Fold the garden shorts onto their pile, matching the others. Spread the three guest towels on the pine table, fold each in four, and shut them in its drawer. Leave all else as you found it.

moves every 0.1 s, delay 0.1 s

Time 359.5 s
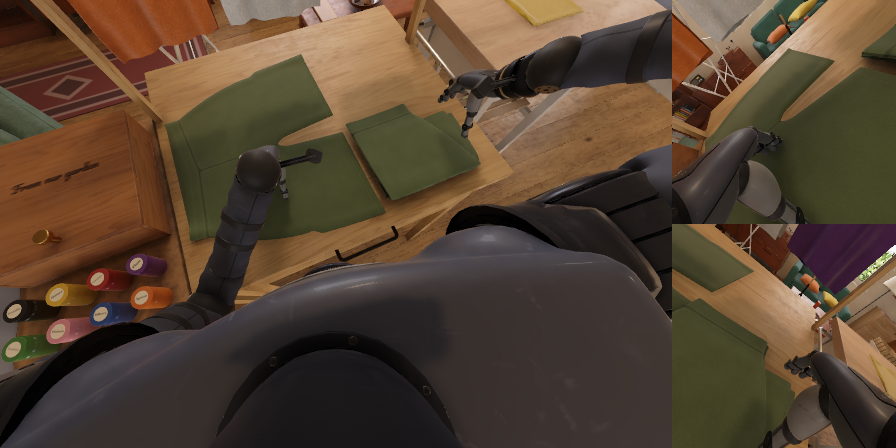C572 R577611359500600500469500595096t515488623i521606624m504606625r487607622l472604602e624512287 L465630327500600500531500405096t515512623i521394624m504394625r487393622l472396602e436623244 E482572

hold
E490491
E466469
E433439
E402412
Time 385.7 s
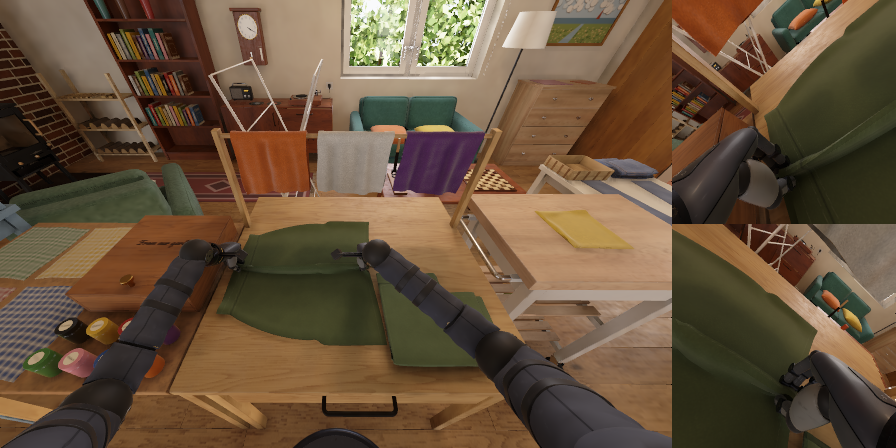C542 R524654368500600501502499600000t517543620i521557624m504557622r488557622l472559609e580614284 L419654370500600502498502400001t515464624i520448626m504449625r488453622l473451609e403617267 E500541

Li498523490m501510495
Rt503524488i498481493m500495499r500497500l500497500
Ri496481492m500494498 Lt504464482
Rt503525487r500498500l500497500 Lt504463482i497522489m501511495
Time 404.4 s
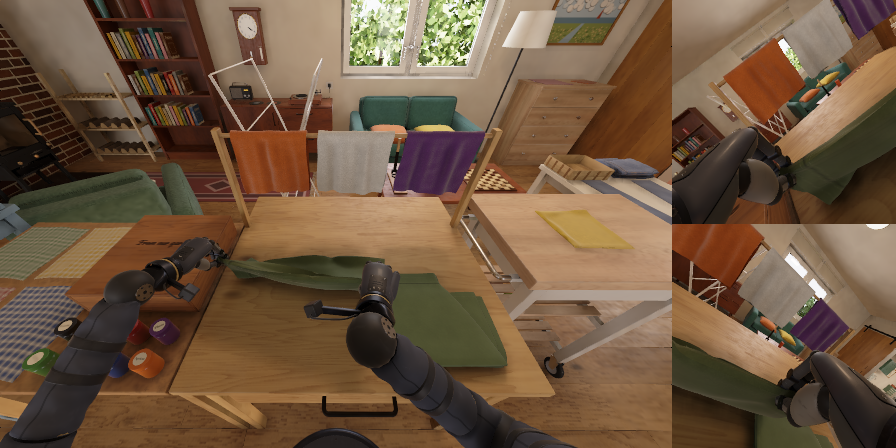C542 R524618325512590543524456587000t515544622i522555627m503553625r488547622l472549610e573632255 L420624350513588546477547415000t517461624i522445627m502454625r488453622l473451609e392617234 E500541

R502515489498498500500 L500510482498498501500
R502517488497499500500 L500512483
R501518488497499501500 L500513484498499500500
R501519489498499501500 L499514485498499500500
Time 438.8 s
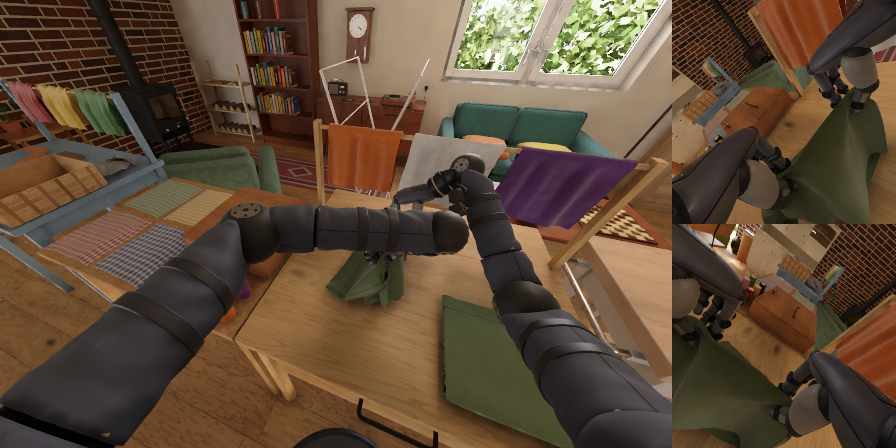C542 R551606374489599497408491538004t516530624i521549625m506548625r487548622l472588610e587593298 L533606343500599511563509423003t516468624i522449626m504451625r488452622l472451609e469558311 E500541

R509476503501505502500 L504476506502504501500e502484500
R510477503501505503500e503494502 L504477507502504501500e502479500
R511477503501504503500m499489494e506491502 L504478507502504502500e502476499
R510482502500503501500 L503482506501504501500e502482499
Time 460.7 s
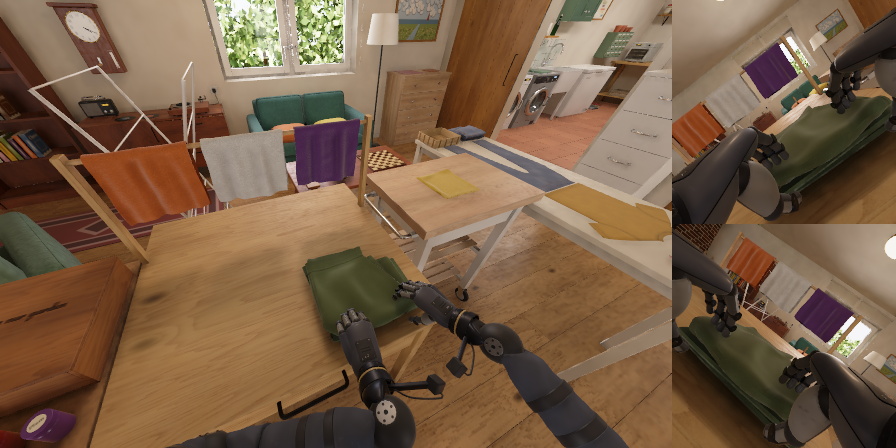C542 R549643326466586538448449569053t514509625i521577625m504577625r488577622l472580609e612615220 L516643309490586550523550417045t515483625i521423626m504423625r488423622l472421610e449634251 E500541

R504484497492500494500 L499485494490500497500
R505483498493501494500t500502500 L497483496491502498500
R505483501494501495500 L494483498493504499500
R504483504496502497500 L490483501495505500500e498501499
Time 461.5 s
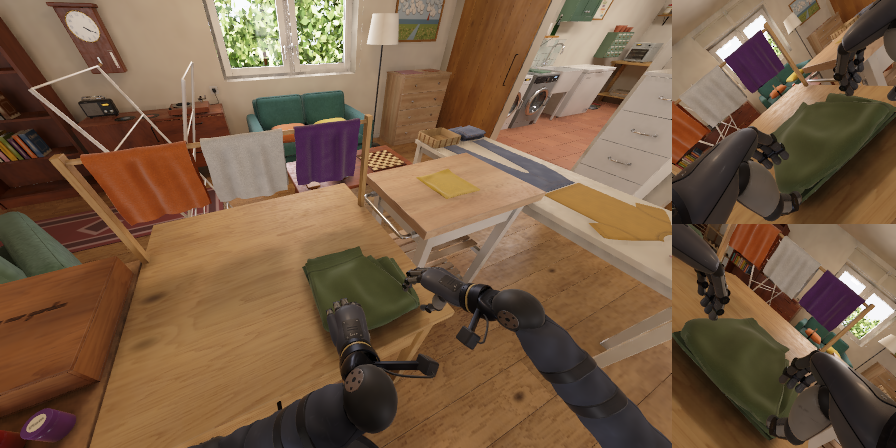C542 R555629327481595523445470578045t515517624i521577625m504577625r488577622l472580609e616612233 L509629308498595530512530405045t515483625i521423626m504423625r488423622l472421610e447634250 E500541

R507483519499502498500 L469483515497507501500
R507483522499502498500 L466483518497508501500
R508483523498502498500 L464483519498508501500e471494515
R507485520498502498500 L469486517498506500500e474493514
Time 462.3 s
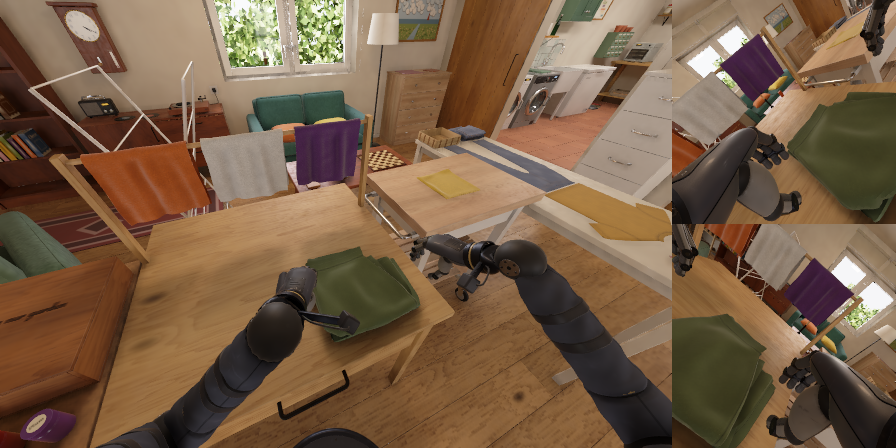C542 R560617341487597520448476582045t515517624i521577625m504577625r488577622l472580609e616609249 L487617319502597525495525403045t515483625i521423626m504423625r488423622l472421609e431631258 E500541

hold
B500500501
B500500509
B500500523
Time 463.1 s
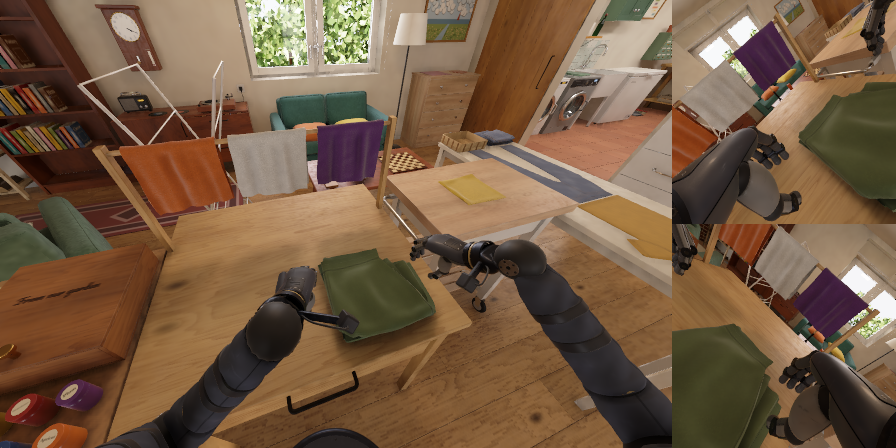C542 R560618341487597520448476582045t515517624i521577625m504577625r488577622l472580609e615609252 L487617319501597525495525403045t515483625i521423626m504423625r488423622l472421609e429631256 E500541

R499499500 B500500567
B500500563
B500500554
B500500542
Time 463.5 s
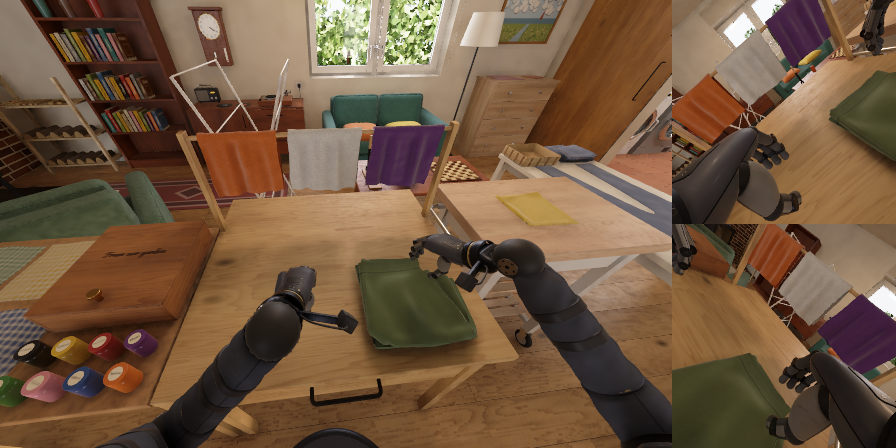C542 R560617341487597520448476582045t515517624i521577625m504577625r488577622l472580609e615609252 L486617319502597525495525403045t515483625i521423626m504423625r488423622l472421609e430631257 E500541

R501500499 L501500500 B500500527
R502500499 B501500511
R503500499 L502500500 B510500501
B524500498
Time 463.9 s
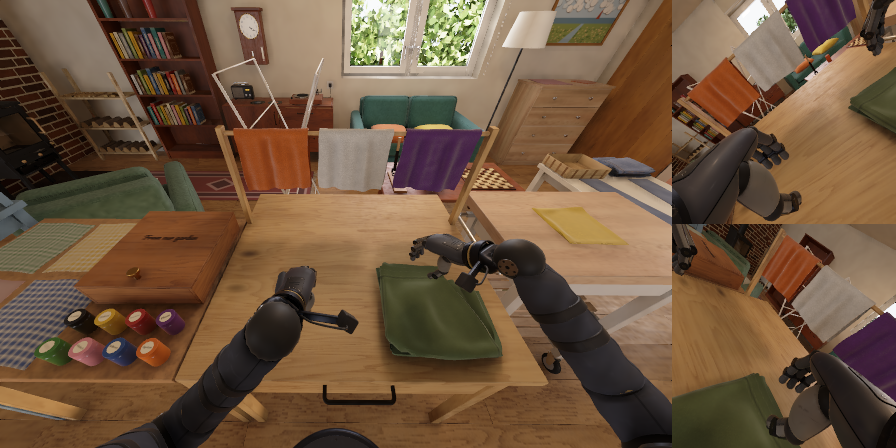C541 R560617341488597520448476582045t515517624i521577625m504577625r488577622l472580609e616609251 L487617319502597525495525403045t515483625i521423626m504423625r488423622l472421609e431631260 E500541

B535500499
B535500500
B525500500
L500498496
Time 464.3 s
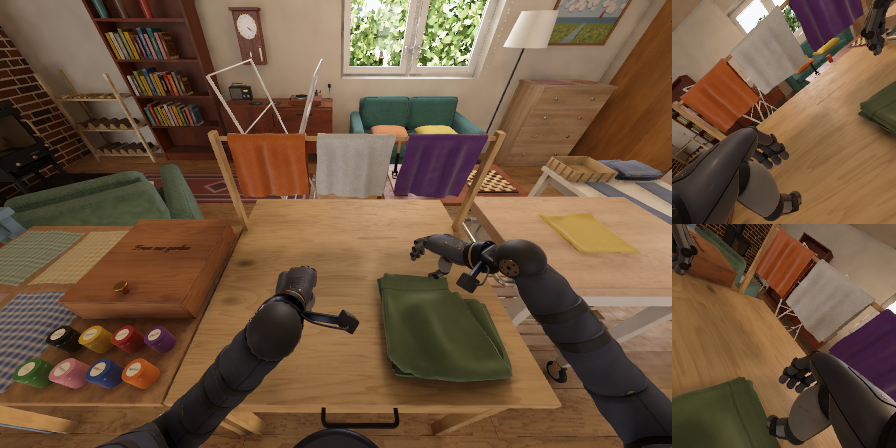C542 R561618340487597520448477582045t515517624i521577625m504577625r488577622l472580609e616609248 L487618318501597524495524403045t515483625i521423626m504423625r488423622l472421609e431631257 E500541

hold
hold
hold
hold
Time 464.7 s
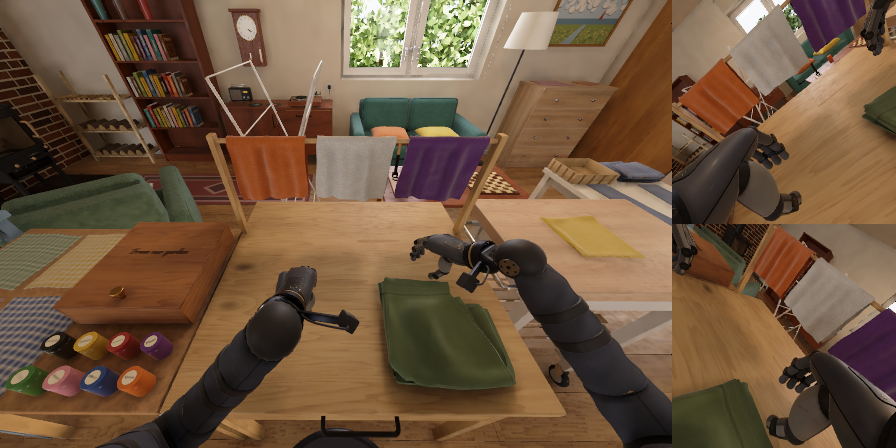C541 R560617342487597521448476582045t515517624i521577625m504577625r488577622l472580609e616609251 L487617320502597525495525403045t515483625i521423626m504423625r488423622l472421609e431631260 E500541

hold
hold
hold
hold
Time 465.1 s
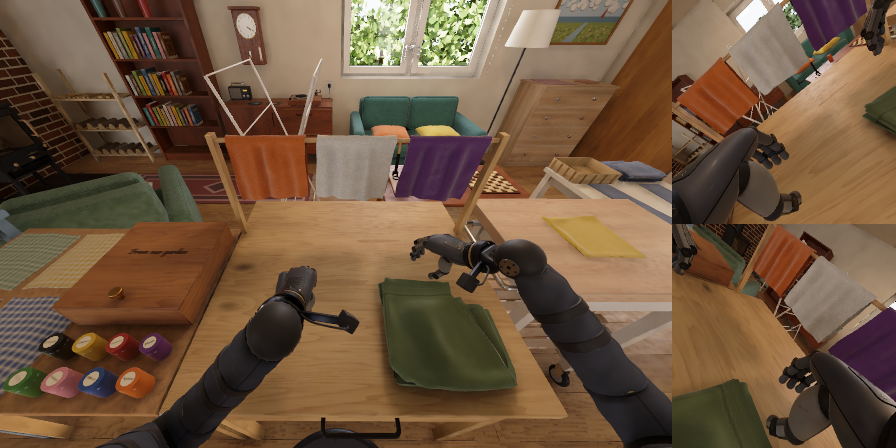C542 R560617341487597520448476582045t515517624i521577625m504577625r488577622l472580609e616609250 L487617319501597525495525403045t515483625i521423626m504423625r488423622l472421609e431631258 E500541

hold
L500502509502500500500t500502500i500498500m500498500r500497500l500497500
L501504517506500500500
L501505526509499500500
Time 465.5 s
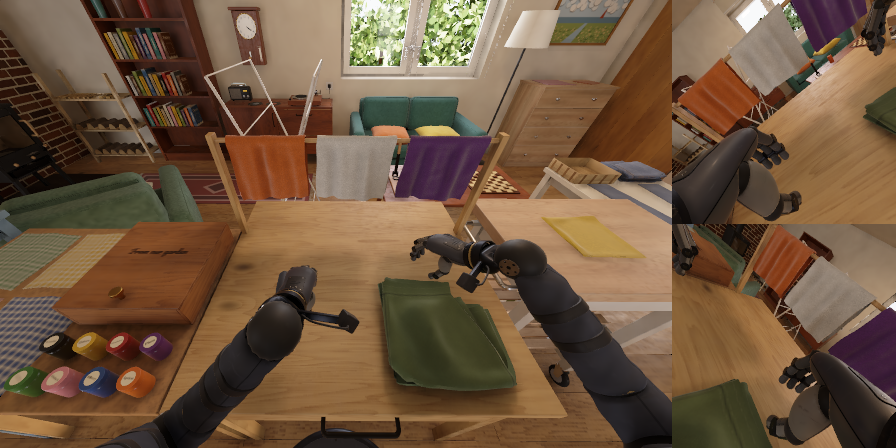C542 R560617341487597520448476582045t515517624i521577625m504577625r488577622l472580609e616609249 L487618322501596527495527404047t515484625i521422626m504422625r488422622l472420610e429631258 E500541

L501507533511499500500
L501508537512500499500
L502509538513500499500e490497503
L502509537513499500500e493497505
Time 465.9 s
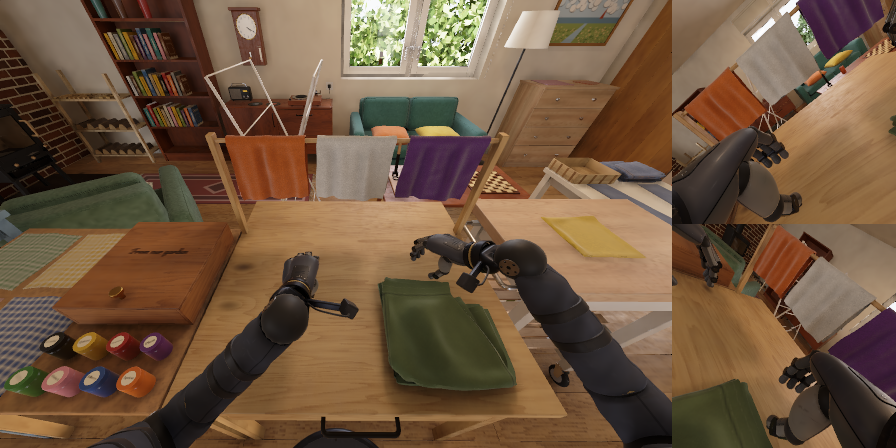C542 R560617341487597520448476582045t515517624i521577625m504577625r488577622l472580609e616609249 L488621337502591542496542409049t515485624i521421626m504421625r488420622l472418610e426630259 E500541

L502508537513499500500e497497504
L502508537513499499500e500498505
L501508537513500499500
L502509537513500499500
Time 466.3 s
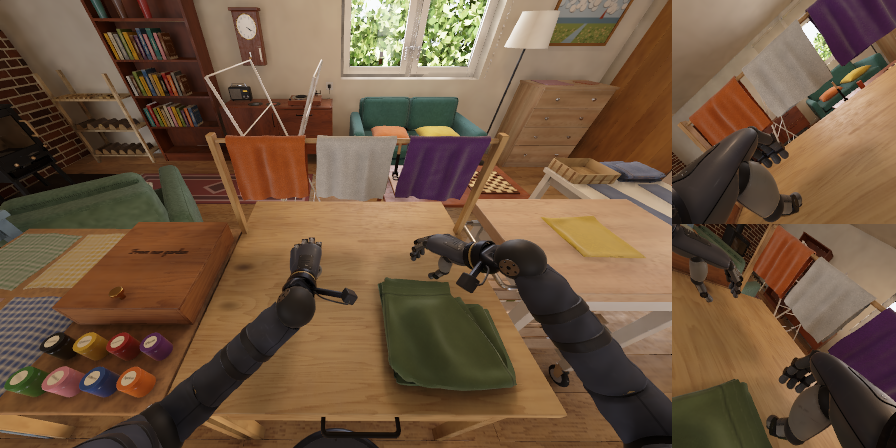C542 R560617341487597520448476582045t515517624i521577625m504577625r488577622l472580609e616609249 L488624352501582557498557418049t515485624i521421626m504421625r488420622l472418610e425629261 E500541

L502509538513499499500
L502508538513499500500
L502508537512499500500e512497512
L502507529510500499500
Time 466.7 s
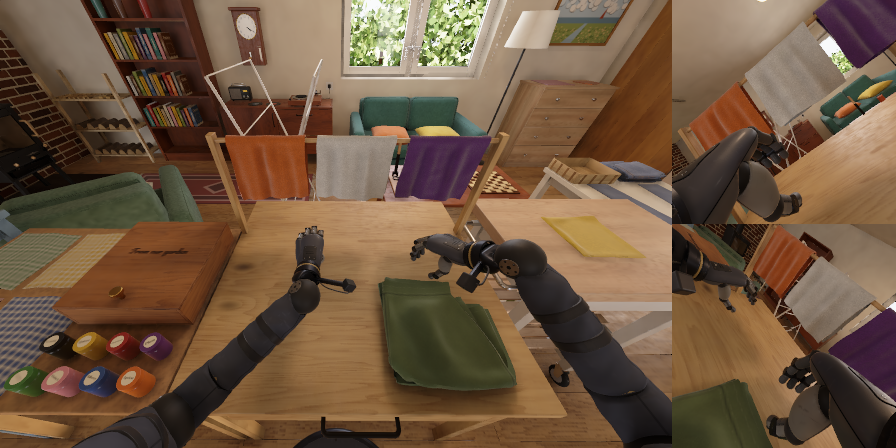C542 R560617341487597520448476582045t515517624i521577625m504577625r488577622l472580609e616609249 L489628371501568573498573432049t515485624i521421626m504421625r488420622l472418610e430628266 E500541

L501505521507500499500
L500503510504500500500
L500500503
hold
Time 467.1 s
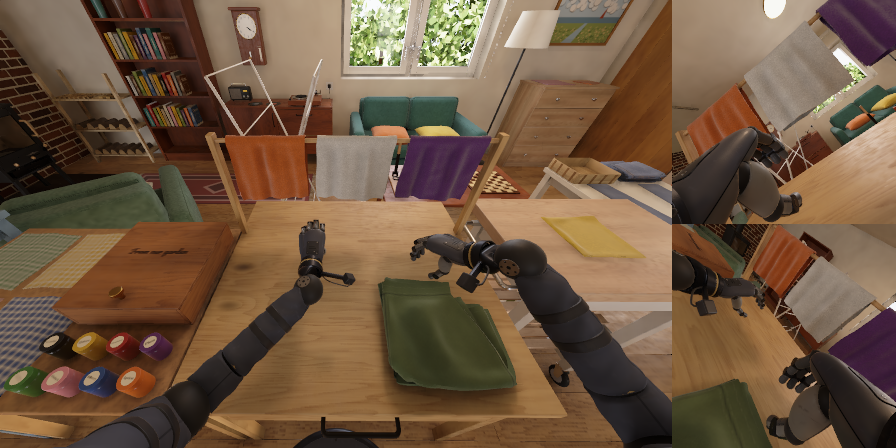C542 R560617341487597520448476582045t515517624i521577625m504577625r488577622l472580609e616609249 L490629379501562579499579438049t515485624i521421626m504421625r488420622l472418610e433627268 E500541

hold
L500502508
L500504517501500500500
L500507527503500500500
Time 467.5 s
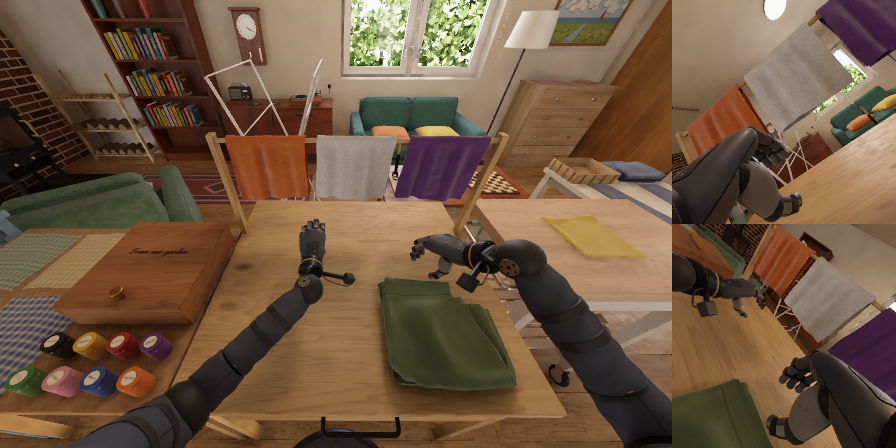C542 R560617341487597520448476582045t515517624i521577625m504577625r488577622l472580609e616609249 L490630382501561579499579439049t515485624i521421626m504421625r488420622l472418610e435627270 E500541

L500510534504500500500
L501511537503500500500
L500511538503500500500e515482529
L500511537504500500500e516478532
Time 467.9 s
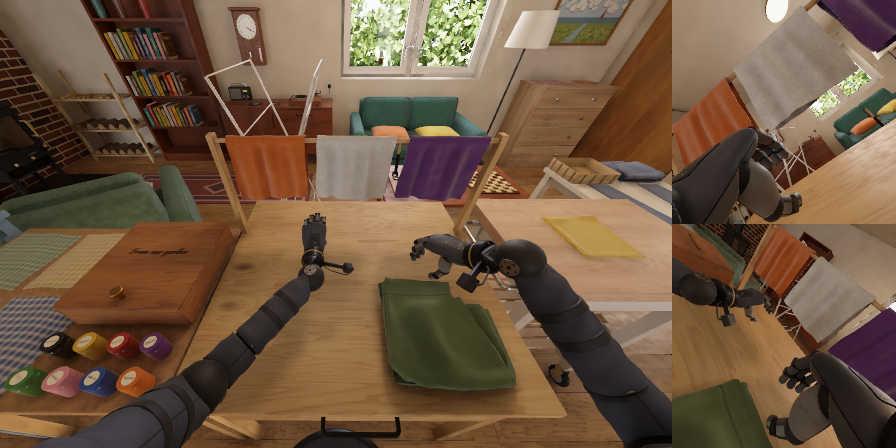C542 R560617341487597520448476582045t515517624i521577625m504577625r488577622l472580609e616609249 L490634397501557582499582443049t515485624i521421626m504421625r488420622l472418610e442621281 E500541

L500510536503500500500
L500509529502500499500
L499506520502500499500
L499503510
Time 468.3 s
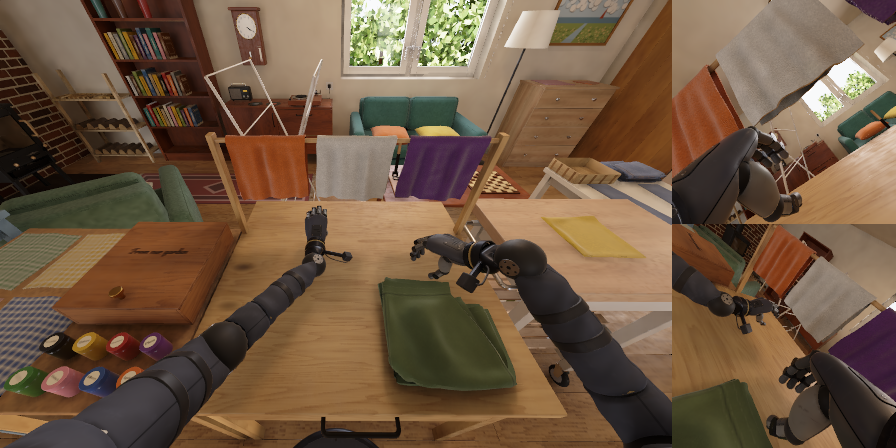C542 R560617341487597520448476582045t515517624i521577625m504577625r488577622l472580609e616609249 L491638411502553585499585447049t515485624i521421626m504421625r488420622l472418610e450610292 E500541

hold
hold
hold
hold
hold
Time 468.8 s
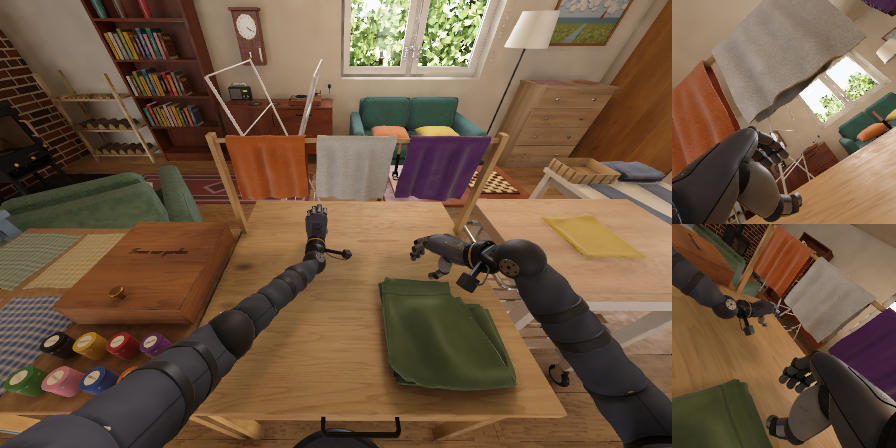C542 R560617341487597520448476582045t515517624i521577625m504577625r488577622l472580609e616609249 L490638413502553585499585447049t515485624i521421626m504421625r488420622l472418610e451610293 E500541

R499498503503501498500t500503500i500498500m500499500r500497500l500497500 L499500497500499503500t500498500i500501500r500505500l500505500
R498495508507503496500t501511498i500494499m500497499 L499498493500499506500t501489498i500506499m500503499
R496491512511505495500t500504500i500498500m500499500 L498496489500500510500t500496500i500504500m500503500r500503500l501502500
R495489515514506493500t501511498i500494499m500496499 L497496486499500512500t501491499i500505500r500502500l501501500
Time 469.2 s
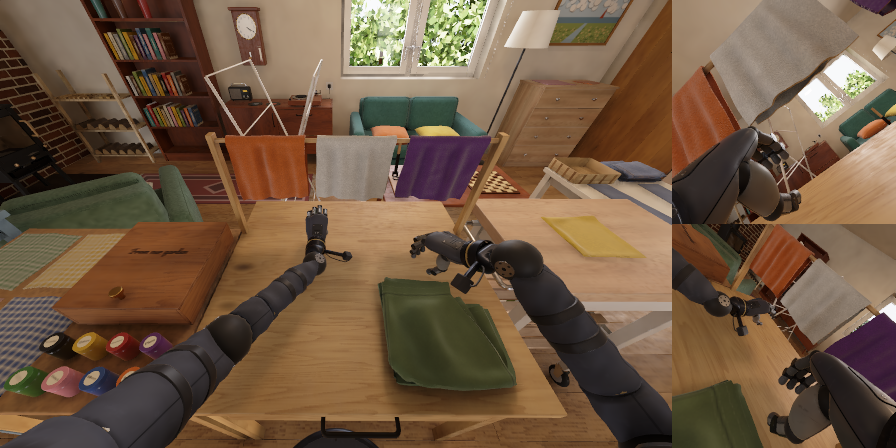C542 R560615345493595530450471582035t516524624i521573625m504575625r488575622l472577609e614611250 L490638410496553585492584447039t515478624i521425625m504423625r488424622l472423610e448613290 E500541

R495489516515506492500t499496501i500502501m500499501 L498495485499500513500t501482496i500510498m500506499
R496490516515506492500i500502500 L498495485500500513500t500498500i500502500m500501500
R496491516515506492500 L499495486500500514500t499507501i500497500m500501500
R495493515515506492500t500497500i500501500 L498496488500500514500m500499501
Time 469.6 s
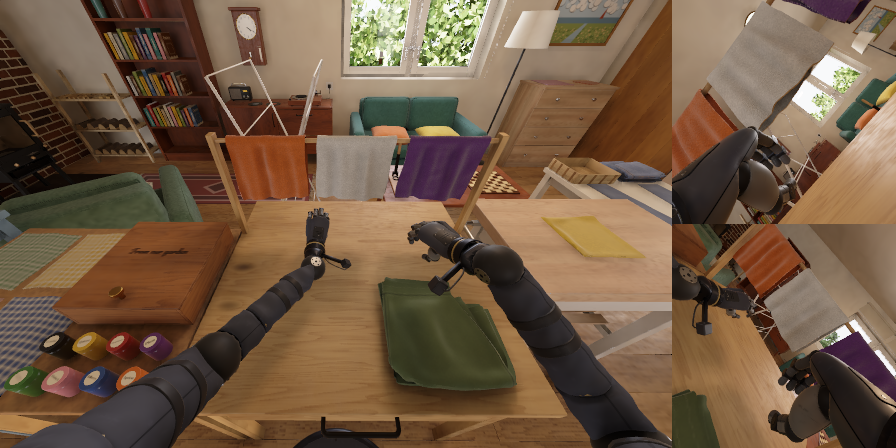C542 R559611353508586550454459578039t515521624i521574625m504574626r488575622l472577609e608616252 L489636404486552584475581446031t515473623i521429625m504426625r488425622l473423610e443618285 E500541

R495494515516506492500 L499495490500500513500
R495496515515506492500 L499495491500500513500
R495498515513505491500 L500495493500500514500
R495500514511504489500 L501496494500500515500
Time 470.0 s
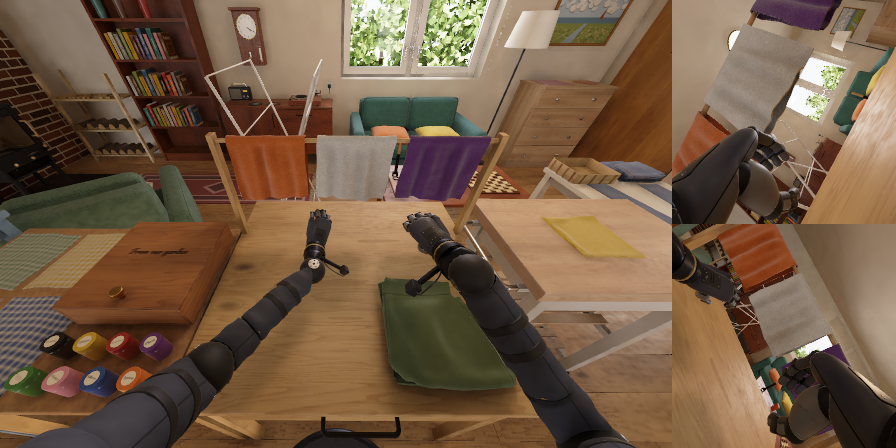C542 R557608360523571566454448572040t515519624i521574625m504574626r488575622l472577609e599622253 L488633400475548584459574446039t515480624i521426625m504426625r488425622l473423610e441620282 E500541

R494501514509501485500 L501495495500500516500
R494501515506499483500 L501494495500500518500
R494502515504499483500 L501494496500499518500
R495502515504498483500 L501494497500499518500
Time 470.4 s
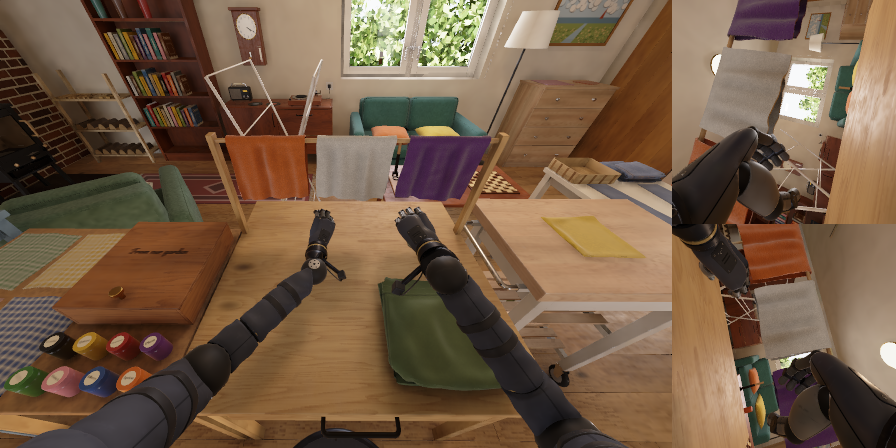C542 R555608367539556573442454567040t515519624i521574625m504574626r488575622l472577609e595623257 L488631398463539584442561446039t515480624i521426625m504426625r488425622l473423610e440620282 E500541

R494501515504498482500 L502493497500500518500
R494501514504498482500 L502493496500500518500
R494502514504498483500 L502493496500500518500
R494502514504499483500 L501494497500500518500e495495506
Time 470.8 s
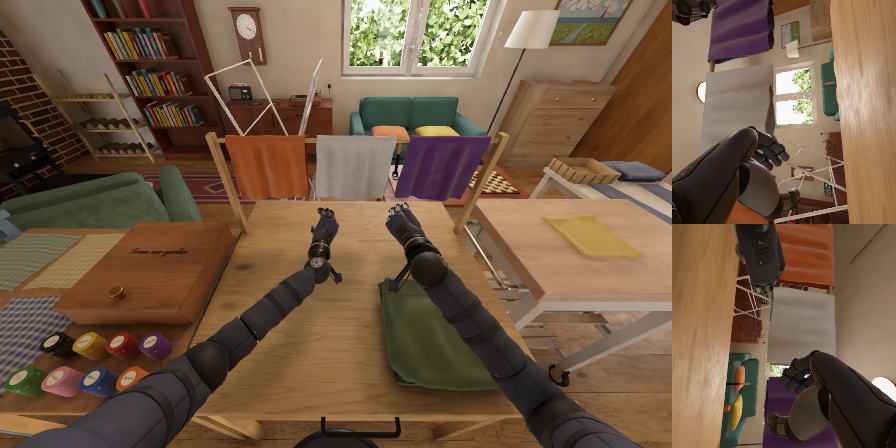C542 R553608374550540577429468563040t515519624i521574625m504574626r488575622l472577609e594621263 L488627396454527584427542446039t515480624i521426625m504426625r488425622l473423610e439619283 E500541

R494502513504499483500 L501494498500500518500
R494502513504498483500 L501494498500499517500
R495502513504498483500 L502495497500499517500
R495502512504498483500 L502495498500500518500
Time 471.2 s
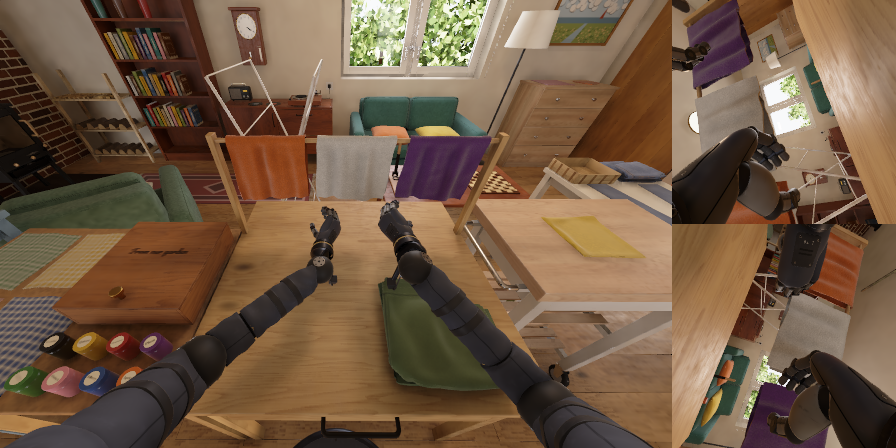C542 R551608380557520580422484560040t515519624i521574625m504574626r488575622l472577609e592620267 L489624395447514584419522445039t515480624i521426625m504426625r488425622l473423610e437617285 E500541

R495502511503498482500 L501496498499500518500
R495502511503499482500 L500497499499500518500
R495502511504499483500 L501498499500500518500
R495502510504498483500 L501499500501500518500
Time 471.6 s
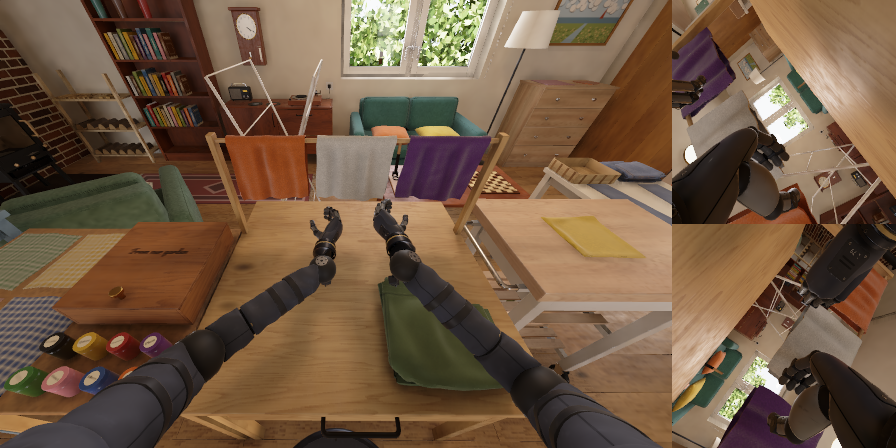C542 R549608385558500581419503558040t515519624i521574625m504574626r488575622l472577609e591618271 L489622394446499584416498446039t515480624i521426625m504426625r488425622l473423610e436615287 E500541

R496502509502499482500 L502500500500500517500
R497502509500500482500 L501500500500499517500
R496503509500500483500 L501500500500499518500
R497504509500500482500 L501500501501500518500e499493507
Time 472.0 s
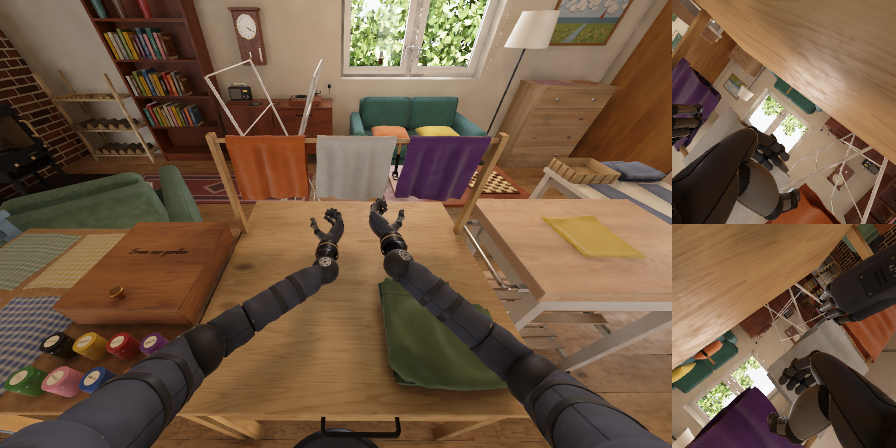C542 R547609389555483582422524558040t515519624i521574625m504574626r488575622l472577609e590615276 L489622394447483583420476445039t515480624i521426625m504426625r488425622l473423610e437614289 E500541

R497504509500500482500 L502500501501500518500
R497504509500500482500 L501501502500500518500
R496505508500500482500 L501500502500500518500
R497505508500500483500 L500500502500500518500
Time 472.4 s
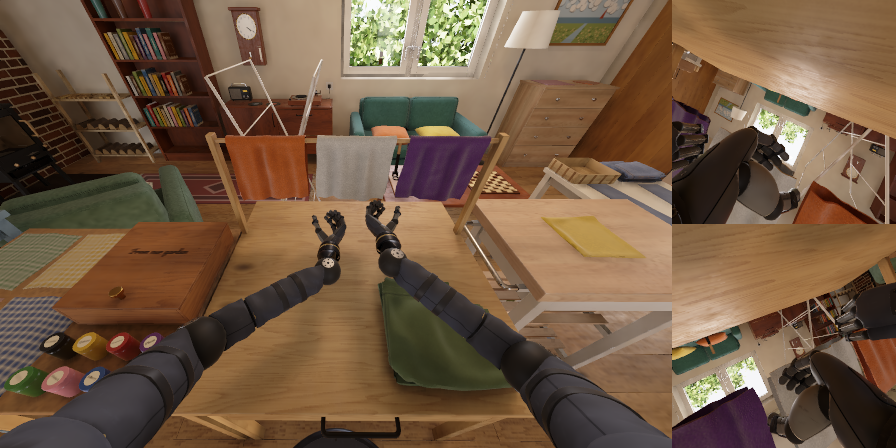C542 R546610393550470582430542558040t515519624i521574625m504574626r488575622l472577609e589613279 L490622395453470583428458444039t515480624i521426625m504426625r488425622l473423610e437612291 E500541

R497506508500500483500 L501500502500500517500
R497506507500500482500 L501500503501499517500
R498506507500500482500 L502501503501499518500
R498506507500500482500 L501500504500500518500
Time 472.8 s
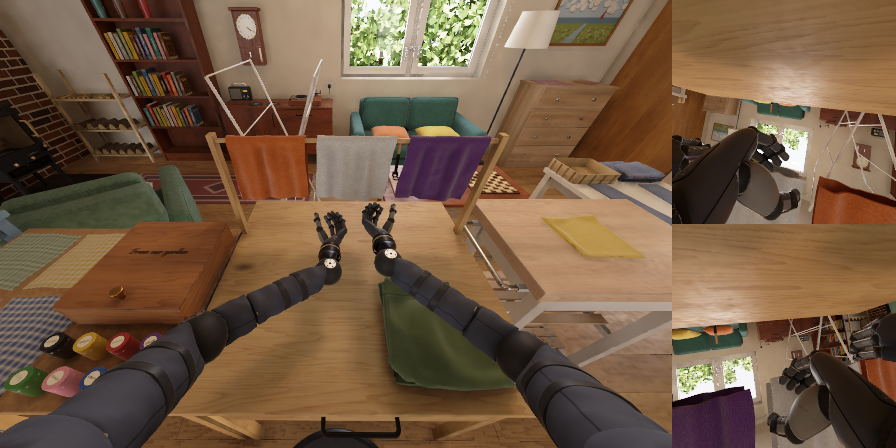C542 R544613396538456581447562558040t515519624i521574625m504574626r488575622l472577609e588611283 L491621396464456582445439443039t515480624i521426625m504426625r488425622l473423610e438609293 E500541

R498507507500500482500 L500500504500500518500
R497507507500501482500e496493509 L500500504500500518500
R497508506500501483500 L501501504500500518500
R498507506500500483500 L501500505501500518500
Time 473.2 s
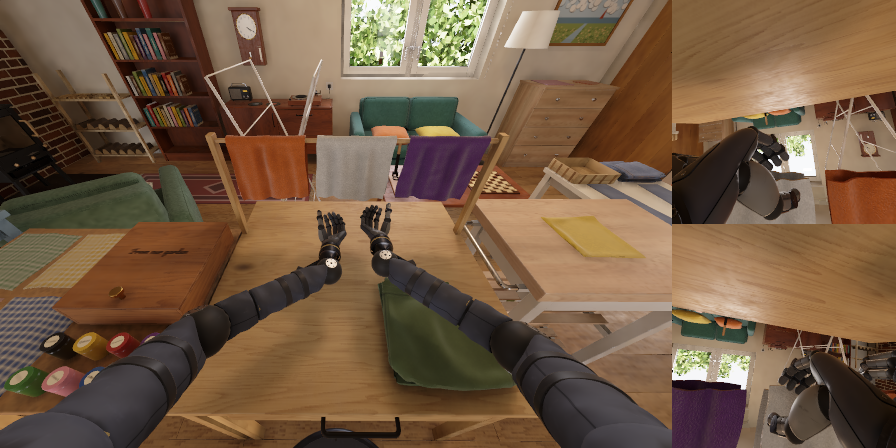C542 R542615400526447581466574559040t515519624i521574625m504574626r488575622l472577609e586608287 L492621398477447582464426443039t515480624i521426625m504426625r488425622l473423610e439607295 E500541

R499508505500500482500 L502500505501500518500
R499508505500500482500 L502499506500499517500
R498508505500500482500 L501500506500499517500
R498507504500500483500 L501500506501500517500
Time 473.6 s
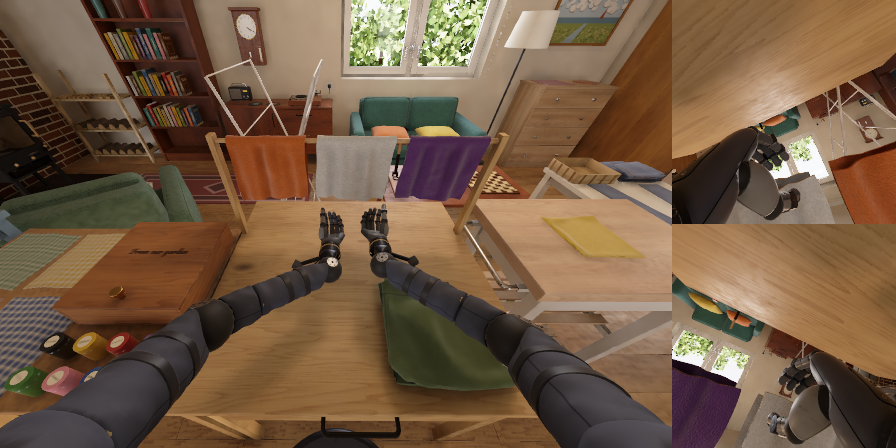C542 R541619402510442581488580558040t515519624i521574625m504574626r488575622l472577609e584607289 L493621401492442581486420442039t515480624i521426625m504426625r488425622l473423610e441605297 E500541

R498506503500500486500 L501500505500500514500
R499504502500500490500 L500499504500500510500
R500502501500500495500 L500500501500500505500
L500500500
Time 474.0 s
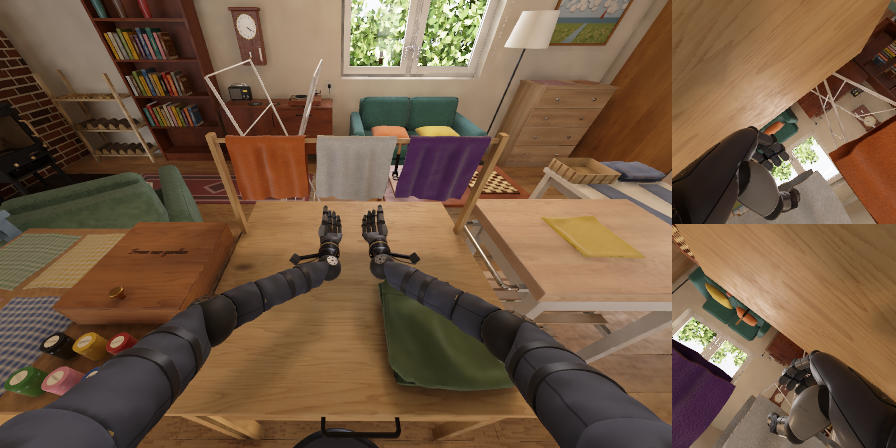C542 R540621403501441581501581559040t515519624i521574625m504574626r488575622l472577609e583606290 L494621402501441581499419441039t515480624i521426625m504426625r488425622l473423610e442604298 E500541

hold
L500500500500500500500
R500500500 L500500500
R499500504 L499499504
R498499509 L498497509
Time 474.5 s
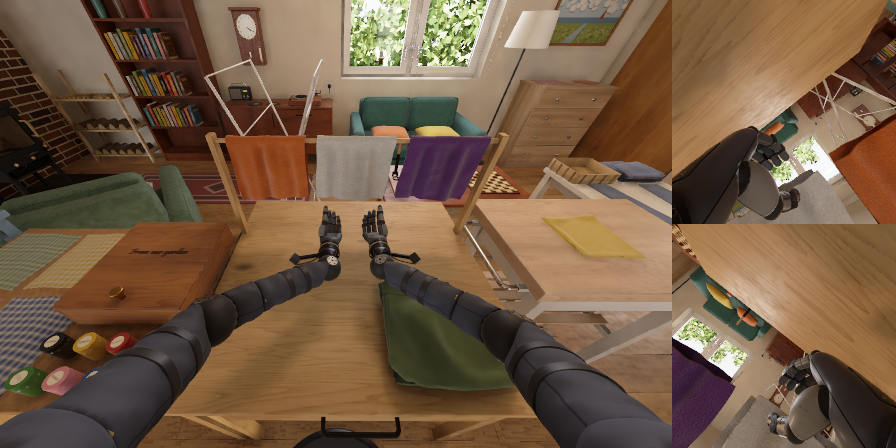C542 R540621404501441581500581559040t515519624i521574625m504574626r488575622l472577609e582606291 L494621403501441581499419441039t515480624i521426625m504426625r488425622l473423610e442603299 E500541

R497498515 L498495513
R496497517 L497494515
R497496515 L497493513
R498495510 L498492510
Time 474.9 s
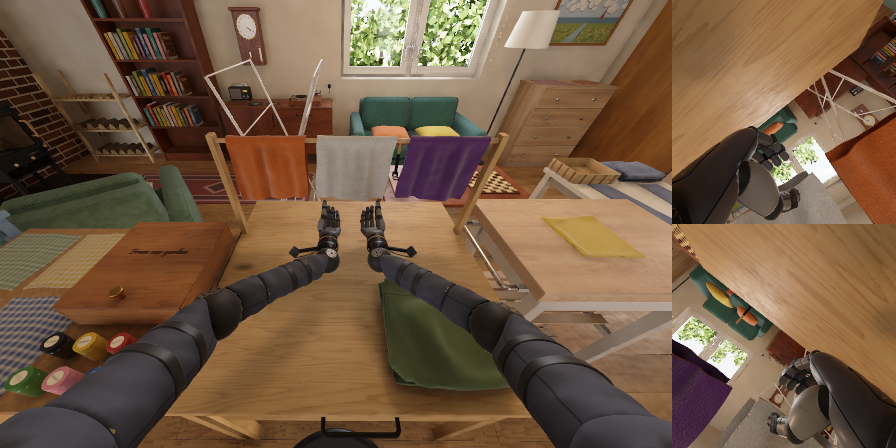C542 R539620410501441581501581559040t515519624i521574625m504574626r488575622l472577609e576604294 L493618409501441581499419441039t515480624i521426625m504426625r488425622l473423610e445600301 E500541

R499493505 L500491505
R500493502 L500490502
R501492501 L500489500
R500490500 L500488500
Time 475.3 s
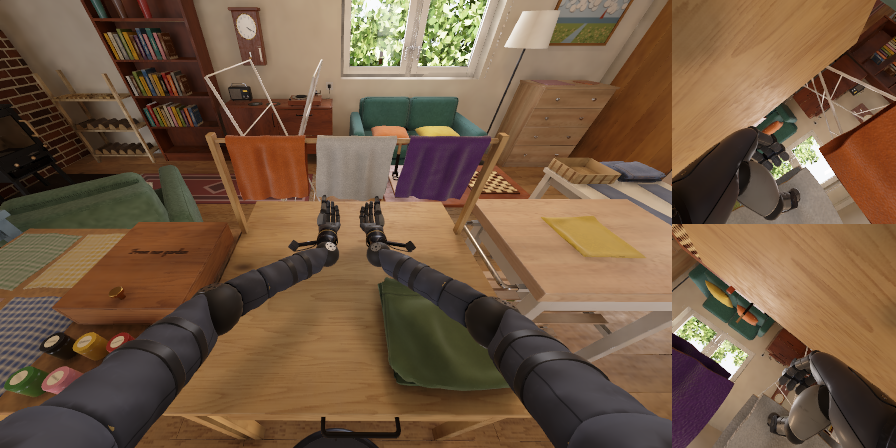C542 R539617412501442581500581558040t515519624i521574625m504574626r488575622l472577609e576603296 L493614411501441581499419441039t515480624i521426625m504426625r488425622l473423610e445599302 E500541

R500487500 L500488500e493494504
R500487500 L499488500
R500489500 L499489500
R500492500 L501492500
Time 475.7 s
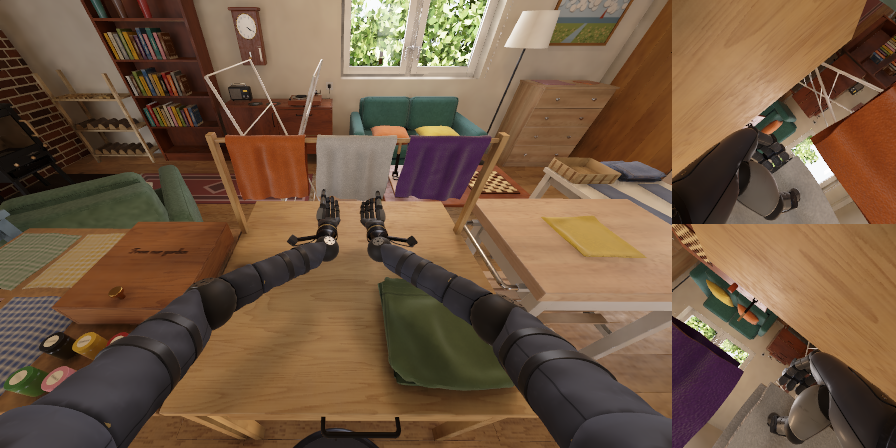C542 R539611412501442581500581558040t515519624i521574625m504574626r488575622l472577609e579601296 L493609411501441581499419441039t515480624i521426625m504426625r488425622l473423610e442596303 E500541

R500495500 L500496500
hold
hold
hold
